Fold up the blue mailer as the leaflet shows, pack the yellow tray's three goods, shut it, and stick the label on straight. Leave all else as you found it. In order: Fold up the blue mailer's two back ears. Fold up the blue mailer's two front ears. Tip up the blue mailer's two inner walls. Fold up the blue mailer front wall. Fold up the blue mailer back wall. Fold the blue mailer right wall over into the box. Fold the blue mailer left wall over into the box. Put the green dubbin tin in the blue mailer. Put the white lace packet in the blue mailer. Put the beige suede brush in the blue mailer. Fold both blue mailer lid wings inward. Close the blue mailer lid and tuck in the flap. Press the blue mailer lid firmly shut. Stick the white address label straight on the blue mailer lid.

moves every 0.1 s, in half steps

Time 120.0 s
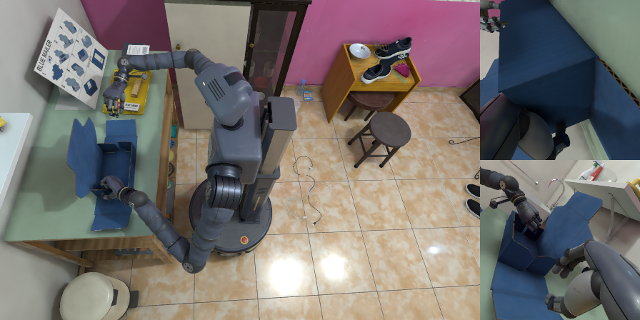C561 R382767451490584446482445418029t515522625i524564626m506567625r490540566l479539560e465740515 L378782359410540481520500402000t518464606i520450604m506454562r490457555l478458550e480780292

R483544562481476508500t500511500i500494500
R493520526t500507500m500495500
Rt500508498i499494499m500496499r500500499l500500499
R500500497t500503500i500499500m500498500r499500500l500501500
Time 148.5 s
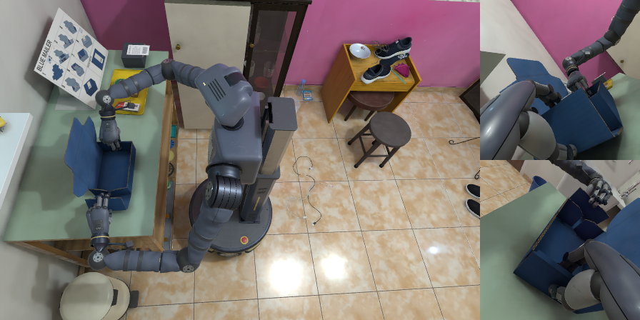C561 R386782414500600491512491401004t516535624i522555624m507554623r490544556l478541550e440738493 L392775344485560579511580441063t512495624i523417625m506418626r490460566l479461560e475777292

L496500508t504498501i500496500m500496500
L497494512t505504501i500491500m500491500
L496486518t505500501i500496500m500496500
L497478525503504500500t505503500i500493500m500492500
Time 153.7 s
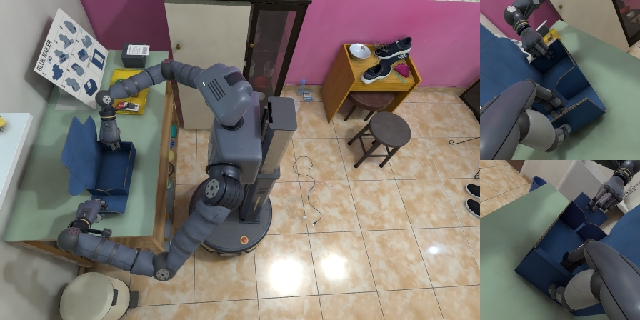C561 R386782414500600490512490401004t516535624i522555624m507553623r490544556l478541550e440738492 L388777335499598521503521402012t515465623i524438625m506439625r490460566l479461559e457757283

Lt500500501i500503500m500503500r500500501l500500501
Lt500502502m500503501r500500501
Lt499509503m500497502
Lt500506501i500503501m500497501
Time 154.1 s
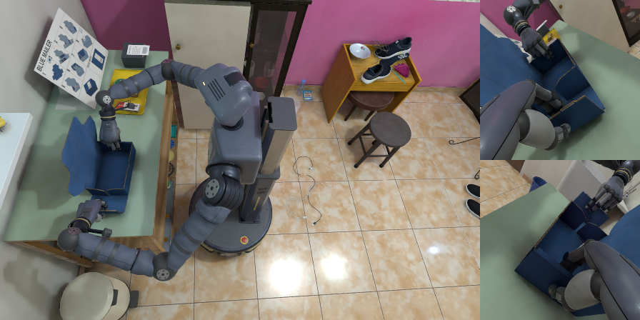C561 R386782414500600490512490401004t516535624i522555624m507553623r490544556l478541550e440738492 L388777336499598521503521402008t515464624i524441625m506443625r490460566l478461560e457757283

Li500504500
Li500505500
Rt501524491i499491497m499494497 Li500506500
Li500505500
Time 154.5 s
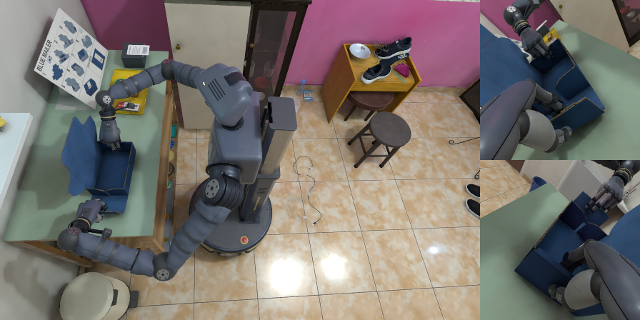C561 R386782414500600490512490401004t516535624i522555624m506553623r490544556l478541550e439738492 L388777336499598521503521402011t515468624i524446626m506440625r490460566l478461560e457757283

Lt501487496i499505497m500507497r500500499l501500499
Lt500497500i500502499m500504499r500501500l501500500
Lt500502500i500499500m500504500r500501500
Lt500504501i500499500m500502501
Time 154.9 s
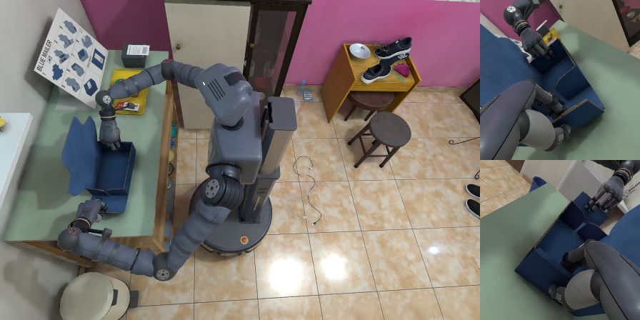C561 R386782414500600490512490401004t516535624i523554624m506553623r490544556l478541550e439738492 L388777336499598521503521402004t515465624i524448625m506444624r490460566l479461559e457757283

Li500499500m500503501r500499500
Lm500504500
Lt500495499i499501500m500501499
Lt502481494i498508497m499507496r500500498l500500498
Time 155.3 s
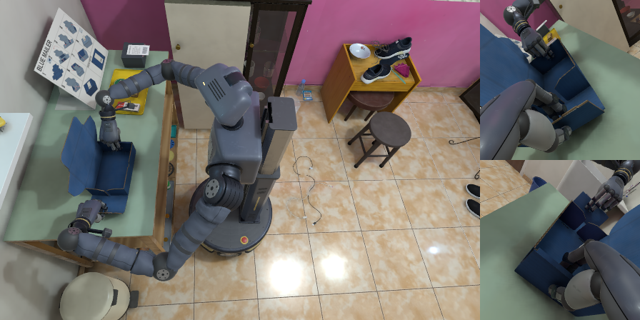C561 R386782414500600490512490401004t516535624i523554624m506553623r490544556l478541550e439738492 L388777336499598521503521402004t515467624i524448625m506448625r490460566l479461560e457757283

Lt500496500i500502500m500502500r499500500l500501500
Lt500497500i500502500m500501500
Lt501485494i498508496m500507496r500500498l500500499
Lt503471486i496514493m499512492l501500497
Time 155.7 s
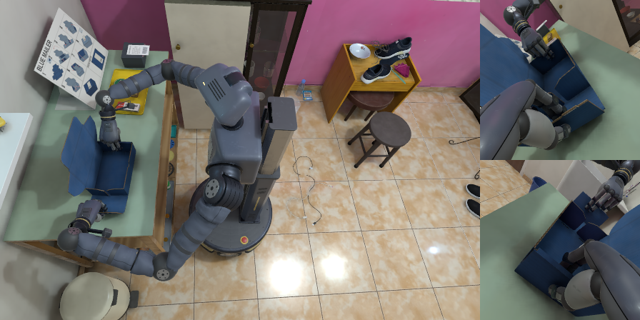C561 R386782414500600490512490401004t516535624i523554624m506553623r490544556l478541550e439738492 L388777336499598521503521402000t515463624i524449625m506449624r490460565l479461559e457757283

Lt504469485i496515492m499513492r500500497
Lt504470485i495516492m499514492r500500497l501499497
Lr500500497l501500497
Lr500500497l500500498
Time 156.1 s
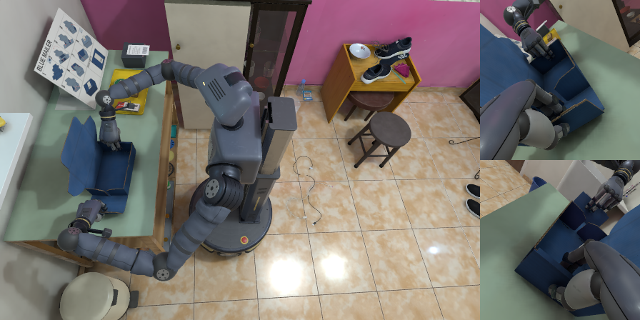C561 R386782414500600490512490401004t516535624i523554624m506553623r490544556l478541550e439738492 L388777336499598521503521402000t515462623i525450625m505450624r490460561l479461555e457757283

Lr500500497l500500498
hold
Ri498490496
L499500498r500499498l500499498
hold
L499500498
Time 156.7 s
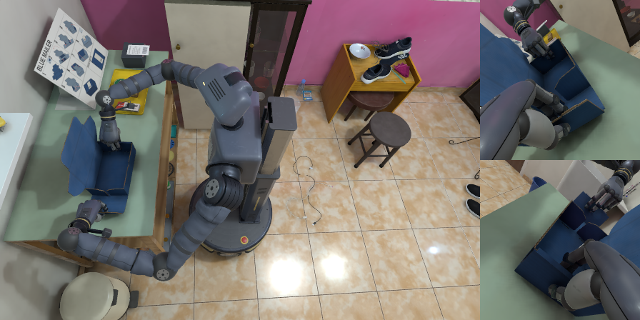C561 R386782414500600490512490401004t516535624i522554624m506553623r490544556l478541550e439738492 L388777336499598521503521402000t515462623i526450624m505450624r490459557l479460552e457757283

Lr500499499l500499499
hold
hold
L499494508494500499500i493516492r499498499l500499500
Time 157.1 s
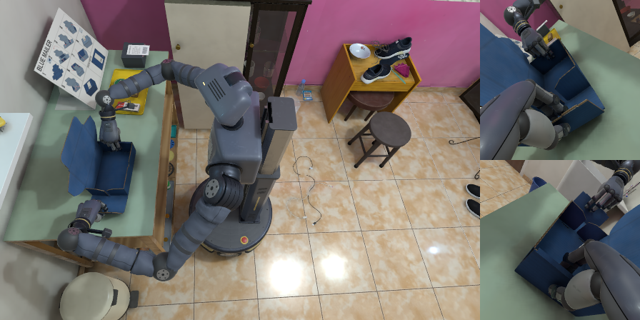C561 R386782414500600490512490401004t516535624i522554624m506553623r490544556l478541550e439738492 L388777335499598521503521402000t515462623i526450624m505450624r490459557l478459551e457757283

L499486518487500500500
L497478525484500500500
L497474528483500498500
L498472532482500499500
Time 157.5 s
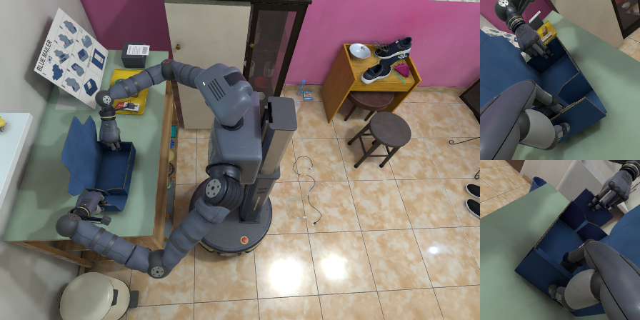C561 R386782414500600490512490401004t516535624i522554624m506553623r490544556l478541550e439738492 L388772341499600508503508400000t515462623i523450625m505450624r490457556l478458551e453754285

L499472537482500499500
L497472541480500501500
L497476541479500499500
L497484525
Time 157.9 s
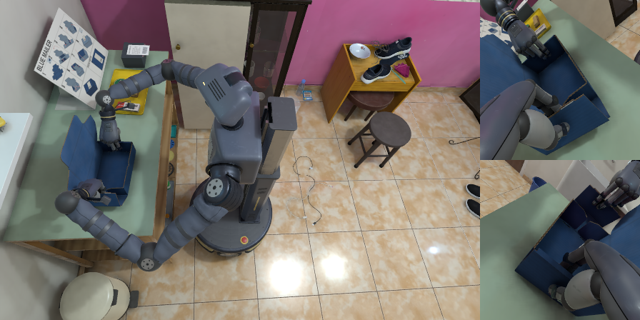C561 R386782414501600490512490401004t516535624i522554624m506553623r490543555l478541550e440738492 L387766348500600493503493400000t515461623i523450625m505449625r490457556l478458551e446750290

L497496510497500500500i495518491m500515491
hold
hold
hold
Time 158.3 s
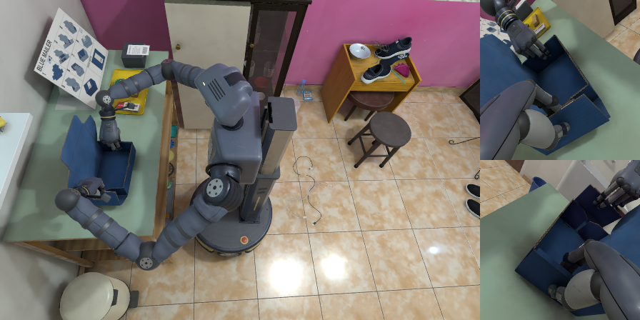C561 R386782414501600490512490401004t516535624i522554624m506553623r490543556l478541550e440738493 L387766348499600493503493400000t515461623i524450625m506449625r490457556l478458551e445749291

L498492520493500498500
L498486540486500498500
L498486552482500499500
L497490554482500499500
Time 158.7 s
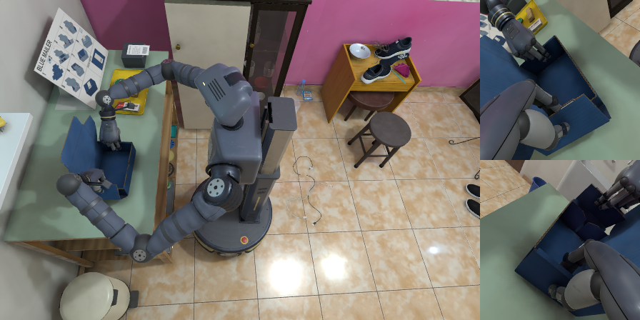C561 R386782414500600490512490401004t516535624i522554624m506553623r490544556l478541550e440738492 L387763356500598482503482402000t515461623i524450625m506449625r490457556l478458551e440746296

L498494552482500499500
L497498551482500499500
L496502547484502500500
Rt500523491i499490495 L497506541487502500500
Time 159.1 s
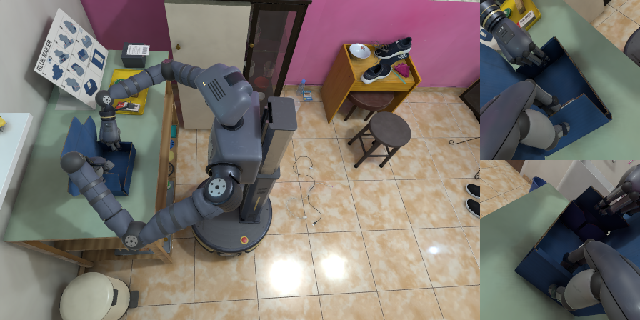C561 R386782414500600490512490401004t516535624i522554624m506553623r490544556l478541550e439738492 L387763365500595470503470405000t515461623i524449625m506449625r490457556l478458551e433742306

L499506524
hold
hold
L498502481507500499500
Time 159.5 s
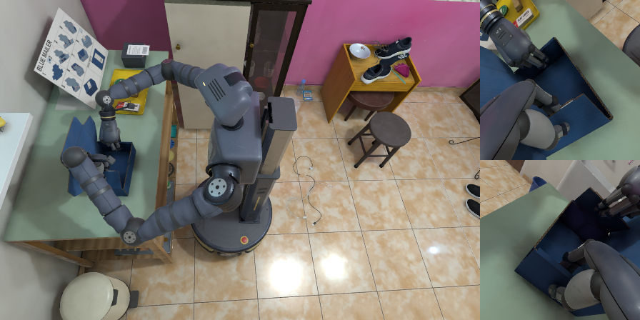C561 R386782414500600490512490401004t516535624i523554624m506553623r490544556l478541550e439738492 L387763368500594467502467406000t515461623i524450625m506449625r490457556l478458551e432742308

L499502460513500500500
L499504447517500499500e528510445
L500510442520500499500e534514443
R500514500 L500514442523500500500t505472486m498515490
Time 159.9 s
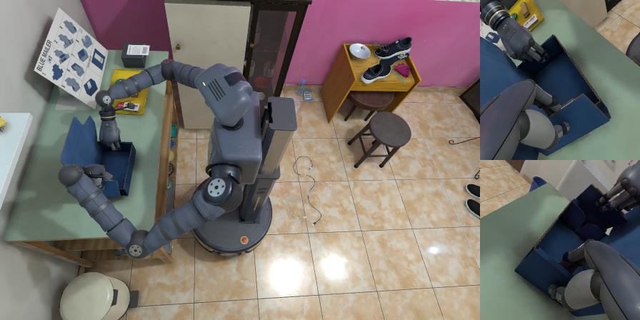C561 R386782414500600490512490401004t516535624i523554624m506553623r490544556l478541550e439738492 L387763357500598479503479402000t515461623i524450625m506449625r490457556l478458551e437744299

L499516444523500500500
L500512464514500499500
hold
L497502500
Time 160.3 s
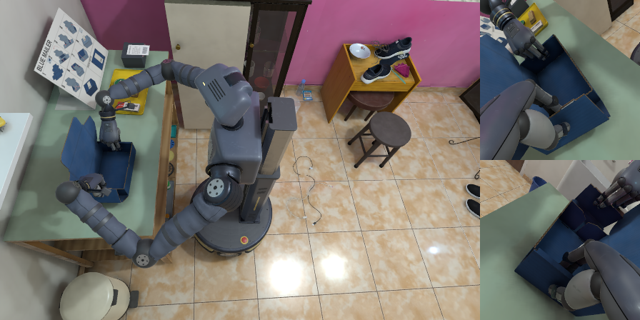C561 R386782414500600490512491401004t516535624i523554624m506553623r490544556l478541550e440738492 L387765351500599488503488401000t516461623i524450625m508449624r490457556l478458551e443747292

hold
Lt502482493i496514493m498510494
Lt501492498i499505498m499504498
Lt500501500i500499500m500499500
Lt500501499i500497500m499498500
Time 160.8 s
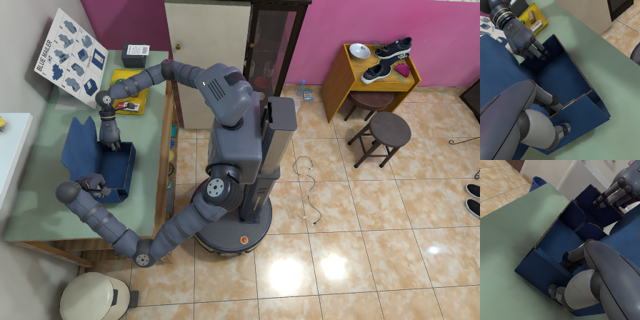C561 R386782414500600490512490401004t516535624i523554624m506553623r490544556l478541550e439738492 L387765351500599488503488401000t516463623i524448625m508448625r490457556l478458551e442747292

Lt500503499i500496500m500497499
Lt500503500i500495501m500496500
Lt499513501i500489500m500486500r500502504l501502503
Lt499520501i500481500m499483500r500501503l500501503
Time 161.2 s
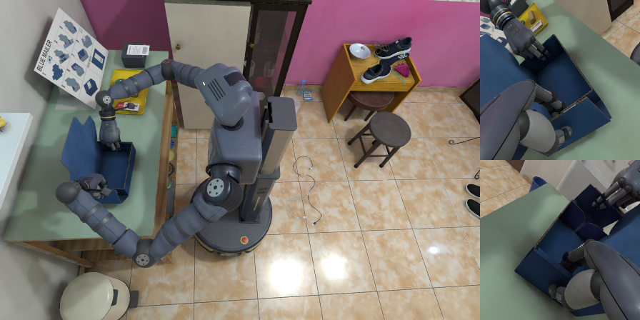C561 R386782414500600490512490401004t516535624i523554624m506553623r490544556l478541550e439738492 L387765351500599488503488401018t515472624i524440626m508438625r490458558l478459552e443747292

Lt499525501i500479500m499474501r500502507l501502505
Lt500526501i499475501m499474501r500500504l500501503
Lt500524501i499471500m499472501r500500504l500500502
Lt501518499i499473498m499480500r500500502l500500502
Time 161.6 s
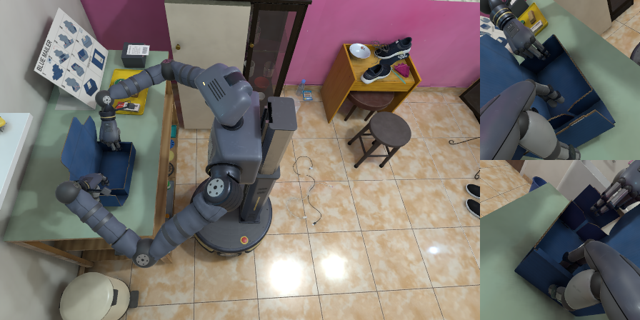C561 R386782414500600490512490401004t516535624i523554624m506553623r490544556l478541550e439738492 L387765351500599488503488401084t515504625i524405627m507405626r490459563l478460556e443747292

Lt500510498m500484499r500500502
Lt500506498i500494498m500492499r500500502
Ll501500502
L498500497503500500500r500501501
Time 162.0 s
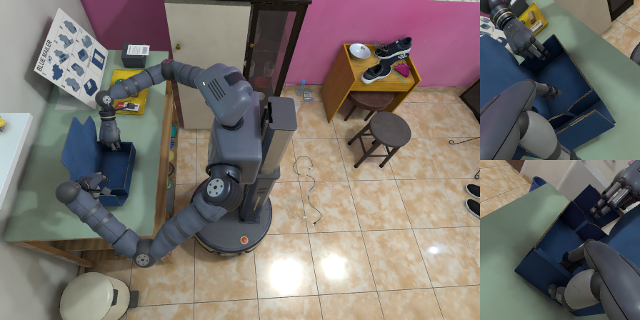C561 R386782414500600490512490401004t516535624i523554624m506553623r490544556l478541550e439738492 L387765351500599488503488401096t515512623i524395624m507394625r490459565l478460559e443747292

Ri498489495m500495497 L498488481520500499500
L500476464538500500500l500501501
L499476457545500502500
L499482460547500501500
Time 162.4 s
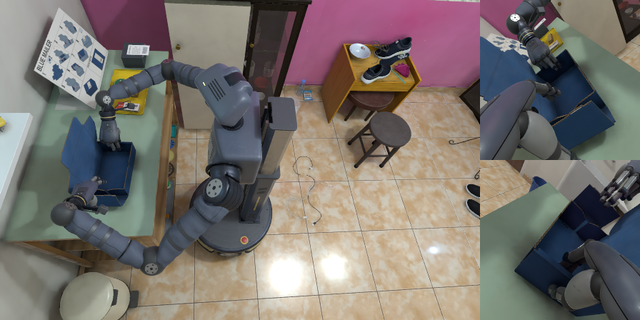C561 R386782414500600491512491401004t516535624i523554624m507553622r490544556l478541550e439738492 L388760345498599515502516401096t515512623i524394624m507394625r490460566l478461560e449750287

L498492468546498500500
L497502477546498500500
L496514482547498501500
L497522487545498502500
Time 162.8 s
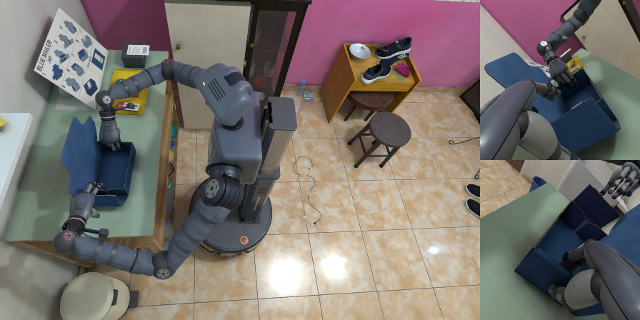C561 R386782414500600490512490401004t516535624i523554624m507554622r490544556l478541550e439738492 L387761341497587549504549413096t515512623i524394624m507394625r490460566l478461560e457758285

L498528491545498502500
L498534497547498501500
L497552505544498501500
L498562514541500501500
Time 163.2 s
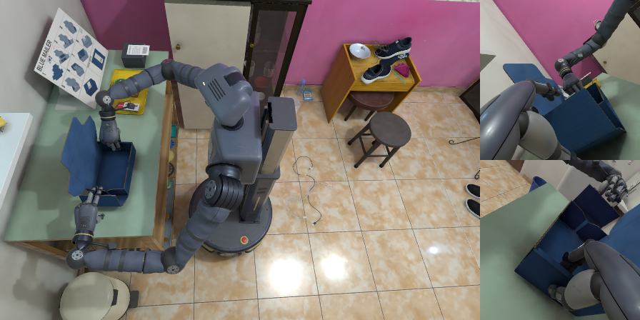C561 R386782414500600490512491401004t516535624i523554624m507554622r490544556l478541550e439738492 L387769342495566575504576435096t515512623i524394624m507394625r490460566l478461560e463768290

L498552527531500501500
L497532535518500501500
L497514541510500500500
L498504542506500501500
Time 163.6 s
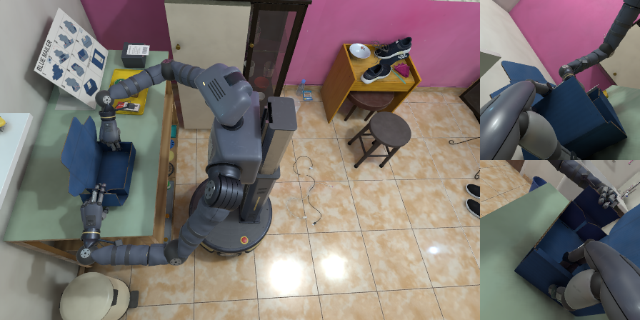C561 R386782414500600490512491401004t516535624i523554624m507554622r490544556l478541550e439738492 L387774350495554584503584446096t515512623i524394624m507394625r490460566l478461560e464775298

L499490534
L497480522503500500500
L498478517504500499500
L497480515504500499500t500498501i500501501m500501500
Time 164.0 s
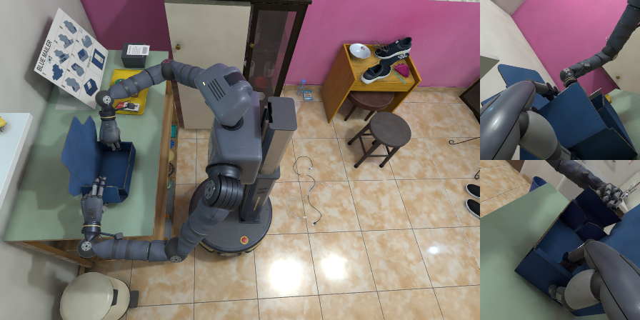C561 R386782414500600490512491401004t516535624i523554624m507554622r490544556l478541550e439738492 L387770355495552585503585448096t515513623i524394624m507394625r490460566l478461560e464776301

L498484517506500501500
L498490520t500494502i500504501m500504500e498502504
L498498520t500493502
L498502520497500500500t500499500i500505500m500504500
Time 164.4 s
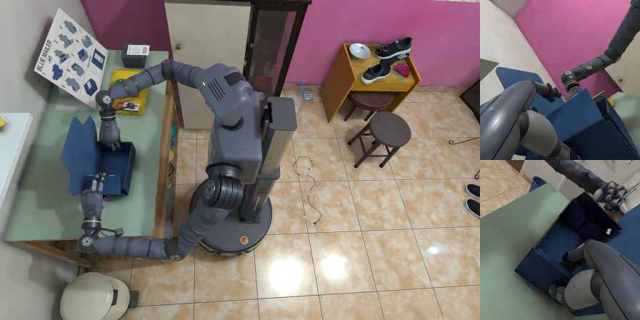C561 R386782414500600490512490401004t516535624i523554624m507553622r490543555l478541550e439738492 L387768359494551586503586449096t515509624i524398625m507398625r490460566l478461560e463777302

L496506518t500496501i500503501l501500499
L497508512496500498500t500493502i500503501m500503501r500500499l501499498
L498506507497500500500t500490503i500504501m500505501r500499498
Li500505500r500500497l500499498
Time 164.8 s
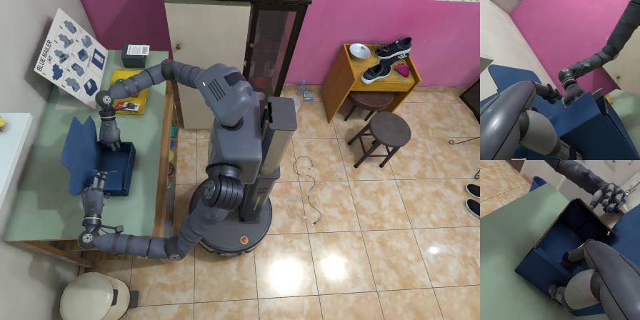C561 R386782414500600490512491401004t516535624i523554624m507554622r490544556l478541550e439738492 L387769361495553585503585447087t515505625i523404626m506402626r490459564l479460558e463777302

Lm500503500r500499498l500500498
Lr500500498
Lt500496500
L497502502499500498500i500501500m500501499r500500499
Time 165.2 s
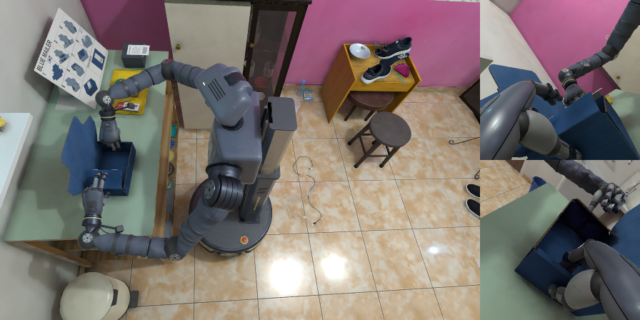C561 R386782414500600490512490401004t516535624i523554624m507554622r490543555l478541550e440738492 L387769362495553585503585447082t515502626i523406626m506404626r490460562l479460556e463777302

L498506504489500499500t500496500
L498510507477502500500t500496500i500502500m500502500
L498510507473502498500t500495500i500502500m500502500
L498510507473502498500i500502500m500502500
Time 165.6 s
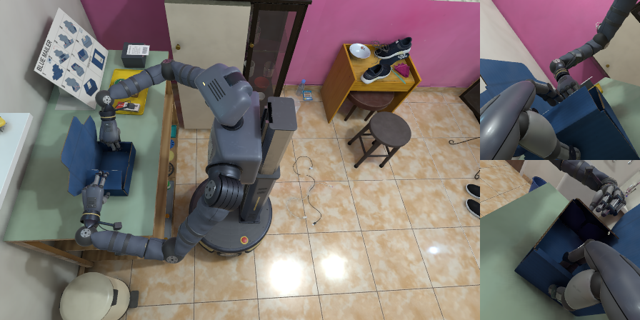C561 R386782414500600490512490401004t516535624i523554624m507554622r490544556l478541550e440738492 L387771362496566575503575434076t515499625i523408626m506407625r490459562l479461556e461774300

L498510507472502500500t500496500i500502500m500503500
L498512507472502500500t500496500i500503500m500503500
L498512507473502498500t500496500i500503500m500503500
L498512507470502498500t500496500i500503500m500503500
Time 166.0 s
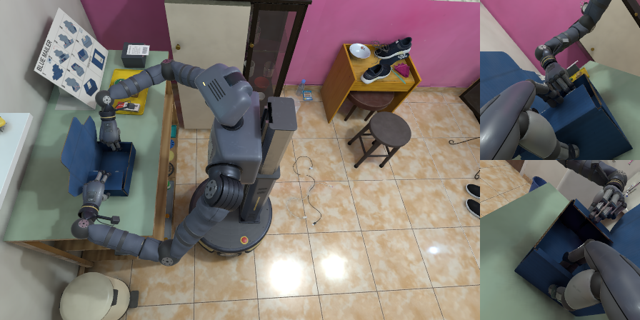C561 R386782414500600490512491401004t516535624i523554624m507554622r490544556l478541550e439738492 L387774363498581559502559419070t515495625i523411626m506410625r490459562l479461556e458770297

L498512507469502499500t500496500i500503500m500503500
L499512508469500499500i500503500r500500501
L497512510466500499500t500496500i500504500m500503500
L497512510463500499500
